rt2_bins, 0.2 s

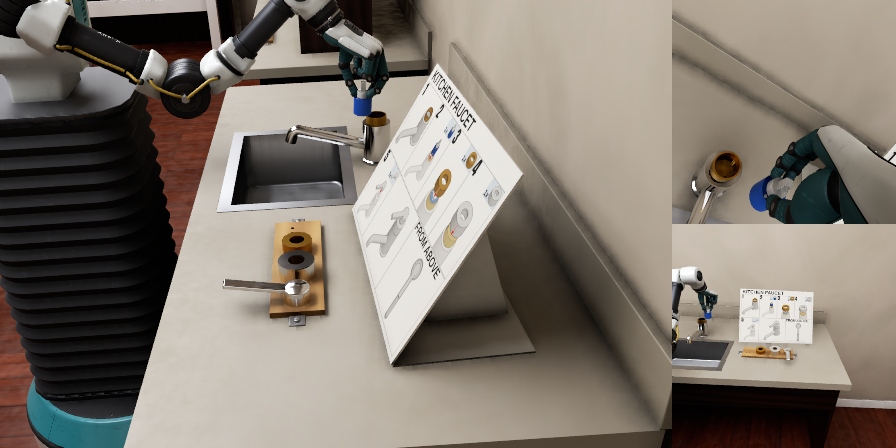R 640 -211 173, 0 0 -100, 98 -21 0, 15, tips 16 30 124, 24 59 126, 7 60 125, -11 43 56, -22 42 51. Base. Camera 525 -1461 608, 3 86 -50, 100 -7 -4

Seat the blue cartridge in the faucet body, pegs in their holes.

0 142 151 129 127 126 129 255 128 128 128 128 128 128 128 128 128 128 128 128 128 128 128 128 128 128
